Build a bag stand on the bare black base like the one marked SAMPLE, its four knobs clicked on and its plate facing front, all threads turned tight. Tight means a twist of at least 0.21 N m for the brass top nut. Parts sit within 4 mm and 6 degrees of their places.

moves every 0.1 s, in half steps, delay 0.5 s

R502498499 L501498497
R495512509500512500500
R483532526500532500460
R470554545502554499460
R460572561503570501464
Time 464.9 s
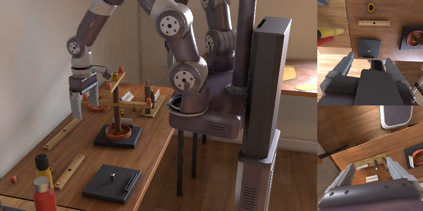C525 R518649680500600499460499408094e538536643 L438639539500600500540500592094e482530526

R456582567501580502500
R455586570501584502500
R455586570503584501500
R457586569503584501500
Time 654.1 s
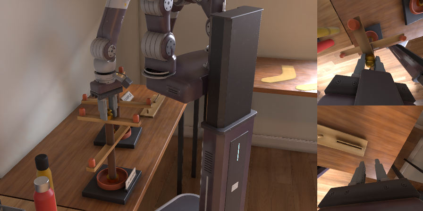C525 R506688732500600500478500597030e527570706 L458640531501600500571500570029e482527565

L503498500500506500500
hold
L503498500500502500511
hold
hold
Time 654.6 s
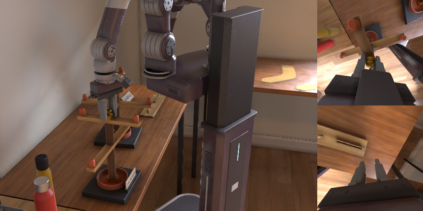C525 R506688732500600500478500597030e527570706 L457640531501600500573500568029e481527565

hold
hold
hold
L501482499
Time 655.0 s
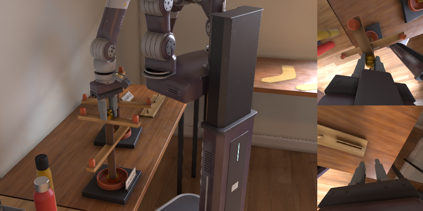C525 R506688732500600500478500597030e527570706 L458640531501600500575500566030e482527565

L500460500499500501520
L500432503
L502410510
L500396524
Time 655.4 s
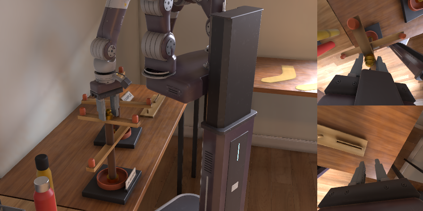C525 R506688732500600500478500597030e527570706 L458640531501600500575500566040e482527565

L495398544
L487426576
L484458600
L484486605503500500500
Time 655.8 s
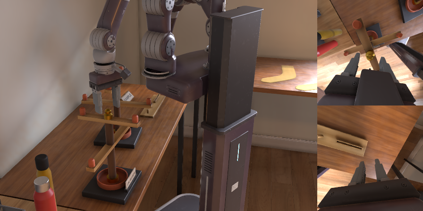C525 R506688732500600500478500597030e527570706 L457631531500600499575501566060e485524570

L484502597
L489516571
L492520544
L497514521
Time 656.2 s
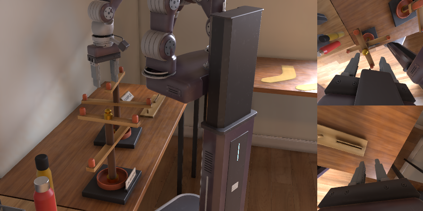C525 R506688732500600500478500597030e527570706 L456613543500600498575501566060e494519584

hold
hold
hold
hold
